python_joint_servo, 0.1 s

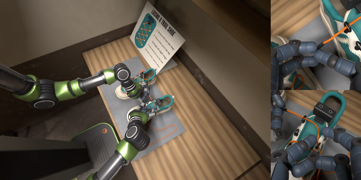R joints -20 -9 103 40 -62 47, 520 -5 135, 76 21 -62, 46 -85 27, 0, tips 0 -7 144, 12 17 146, -12 -21 97. L joints -7 -2 95 37 -81 39, 558 90 105, 65 -15 -74, -55 -77 -33, 0, tips 0 5 129, 12 -7 131, -12 -3 129. Torso joints 743. Base. Camera 361 -136 800, 19 37 -91, 89 -45 0
right.servo_j([-0.346, -0.162, 1.797, 0.697, -1.086, 0.828])
right.gripper.move(0.000)
right.move_thumb(0.000, -0.007, 0.144)
right.move_index(0.012, 0.017, 0.146)
right.move_middle(-0.012, -0.021, 0.097)
left.servo_j([-0.114, -0.027, 1.663, 0.642, -1.407, 0.682])
left.gripper.move(0.000)
left.move_thumb(0.000, 0.005, 0.129)
left.move_index(0.012, -0.007, 0.131)
left.move_middle(-0.012, -0.003, 0.129)
torso.move(0.743)
base.move(0.000, 0.000, 0.000)

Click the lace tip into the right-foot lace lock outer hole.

right.servo_j([-0.332, -0.159, 1.798, 0.701, -1.098, 0.820])
right.move_thumb(0.000, -0.007, 0.145)
right.move_middle(-0.012, -0.022, 0.097)
left.servo_j([-0.188, -0.103, 1.741, 0.474, -1.234, 0.713])
left.move_thumb(0.000, 0.000, 0.125)
left.move_index(0.012, 0.000, 0.126)
left.move_middle(-0.012, -0.001, 0.127)
